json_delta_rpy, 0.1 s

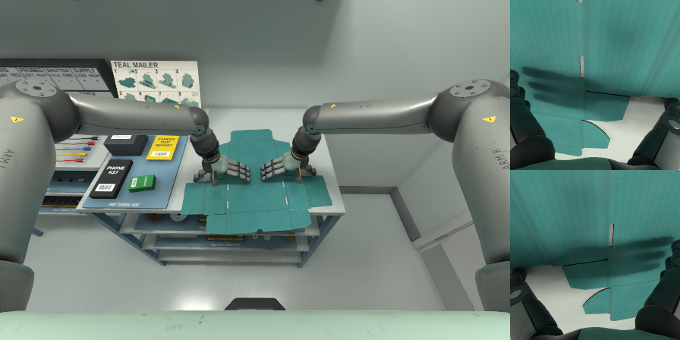R 614 -129 855, 12 12 -99, -7 99 11, 126, tips 0 -103 124, 23 101 129, 0 101 129, -23 101 129. L 594 125 856, 9 -12 -99, -5 99 -12, 126, tips 0 104 124, 23 -101 130, 0 -101 130, -23 -101 130. Base. Head 0 52. Camera 131 1 1512, 61 0 -79, 0 -100 0

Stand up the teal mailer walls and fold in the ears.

{"right": {"position": {"x": -9.5, "y": -1.8, "z": -0.3}, "rotation": {"roll": -0.1, "pitch": 0.2, "yaw": -0.9}}, "left": {"position": {"x": -4.7, "y": -1.4, "z": -0.2}, "rotation": {"roll": 0.1, "pitch": -0.1, "yaw": -0.8}}}
